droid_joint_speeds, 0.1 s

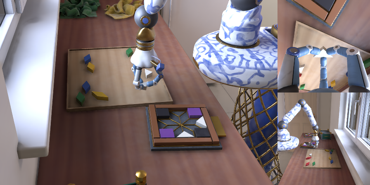R joints -30 38 -20 123 32 24 -8, 431 88 60, 1 1 -100, 99 -12 0, 20, tips 0 -19 132, 15 8 133, -15 8 133. Torso joints 567. Base. Camera 640 1050 667, -17 -82 -54, -98 18 3

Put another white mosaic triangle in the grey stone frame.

[-0.59, -0.08, -0.08, 0.27, 0.30, -0.13, 0.84, 0.96, 0.000, 0.000, 0.000, 0.000, 0.000, 0.000, 0.000, 0.000, 0.000, 0.000, 0.000, 0.000, 0.00]
